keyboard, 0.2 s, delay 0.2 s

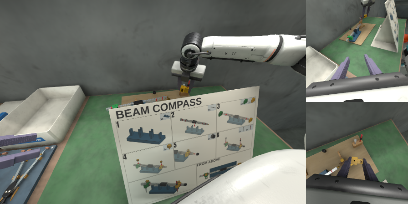R 172 329 477, 18 91 38, 91 0 -42, 43. L -356 302 147, 57 58 58, 71 0 -70, 60. Base. Head -25 42. Camera 463, 0 67 75, 100 0 0

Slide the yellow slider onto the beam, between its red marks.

R> a17 f23 w1 e17 x10
